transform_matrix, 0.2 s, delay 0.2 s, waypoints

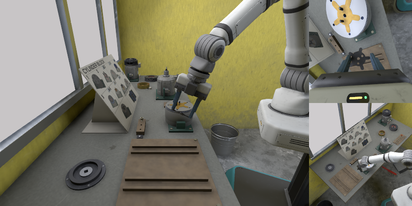R 467 415 112, 28 10 -95, -96 -4 -29, 57. Base. Camera 321 922 369, 42 -81 -40, -89 -45 -1
matrix: 0.071 -0.956 0.285 0.467 -0.994 -0.044 0.102 0.415 -0.085 -0.290 -0.953 0.112; gripper: 0.057
base: 0.000 0.000 0.000

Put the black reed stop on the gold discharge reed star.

matrix: -0.639 -0.757 0.137 0.479 -0.747 0.653 0.126 0.391 -0.185 -0.022 -0.983 0.126; gripper: 0.052
